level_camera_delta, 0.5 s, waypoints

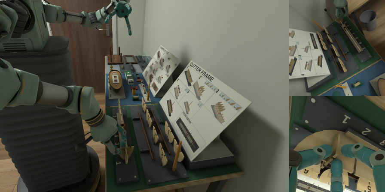R -65 466 402, 42 90 8, -21 1 98, 16, tips 0 -16 146, 13 8 146, -14 8 147. L -112 94 928, 8 50 -86, -100 3 -8, 142, tips 0 82 147, 71 -41 147, -71 -41 147. Base. Camera 1367, 3 51 86, 100 -7 0

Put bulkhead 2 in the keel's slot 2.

R544460512501547501508t500496500i504502500m497502500 L499500500 B499500500
